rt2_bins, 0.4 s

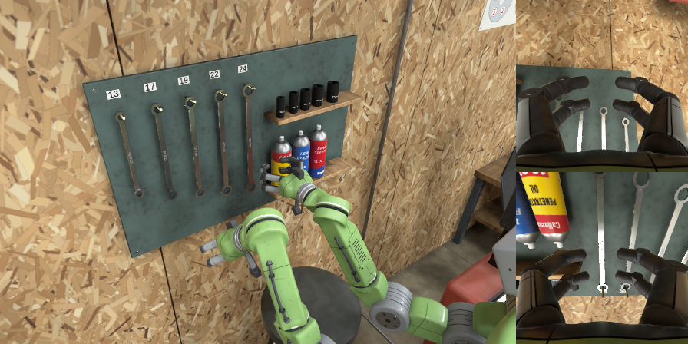R 727 36 1327, 100 0 -1, 0 100 0, 38, tips 18 -27 131, 18 27 131, -18 27 130, -18 -27 130. L 619 269 1221, 70 9 -71, -10 99 2, 33, tips 19 24 131, 18 -25 130, -18 -24 130, -18 24 130. Camera -1 543 1885, 71 -45 -54, -54 -84 -1

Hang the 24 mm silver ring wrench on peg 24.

0 120 128 125 128 128 128 178 128 128 128 128 128 128 128 128 128 128 128 128 128 128 128 128 128 128 188 128 128 128 128 128 128 128 128 128 128 128 128
